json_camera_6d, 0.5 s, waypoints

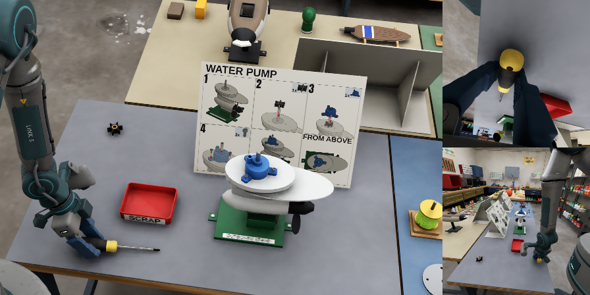R -302 220 1385, 32 65 69, 1 -73 68, 31. Base. Camera 1192, 3 -68 -73
{"arm": {"position": [-0.302, 0.220, 1.385], "rotation": [-0.948, 0.213, 0.237, 0.005, -0.733, 0.681], "gripper": 0.031}, "base": [0.000, 0.000, 0.000]}

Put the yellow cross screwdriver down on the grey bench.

{"arm": {"position": [-0.301, 0.220, 1.385], "rotation": [-0.950, 0.207, 0.232, 0.007, -0.733, 0.681], "gripper": 0.050}, "base": [0.000, 0.000, 0.000]}
